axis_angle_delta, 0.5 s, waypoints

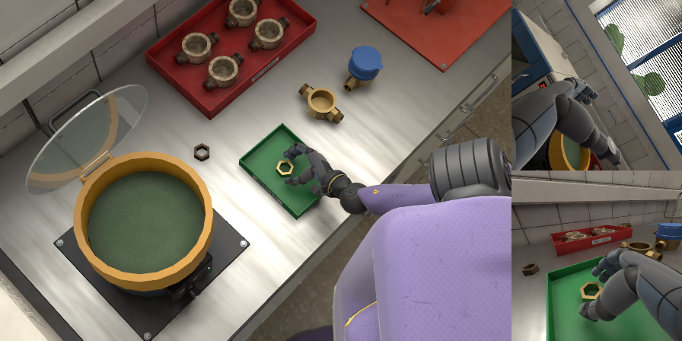R 222 -515 26, 71 -12 -70, -6 -99 12, 48, tips 17 8 105, 26 72 107, 7 72 107. L 413 51 496, -3 -98 17, -100 4 8, 83, tips 17 11 104, 26 -92 107, 7 -92 107. Camera 394 113 1408, -6 -41 -91, -100 1 6

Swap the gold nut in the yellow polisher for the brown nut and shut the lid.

right position: 7.3 -1.5 4.6; rotation: 0.02 -0.21 -0.98 3.3; gripper: 5.6; thumb: 0.0 -0.4 0.0; index: 0.0 0.4 0.0; middle: 0.0 0.4 0.0
left position: 0.0 0.0 0.0
